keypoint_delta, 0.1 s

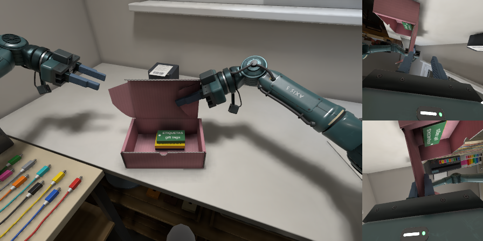R -3 279 423, -91 42 -1, 1 0 -100, 10. L -243 240 466, 90 43 1, -1 1 100, 46. Base. Head 0 40. Camera 421, 0 64 77, 100 0 0

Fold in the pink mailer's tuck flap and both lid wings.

R500500500500500490500500509 L501501500500501501501500501 B500500500
